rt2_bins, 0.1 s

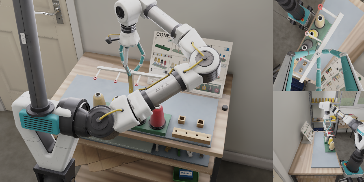R 446 -190 258, 0 1 -100, 100 -2 0, 26, tips 0 -20 199, 17 10 200, -16 10 200. Base. Camera -555 -522 1103, 70 22 -68, 26 -96 -4

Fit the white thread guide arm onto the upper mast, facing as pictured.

0 128 128 134 128 128 128 213 128 126 128 129 128 128 127 128 128 128 128 128
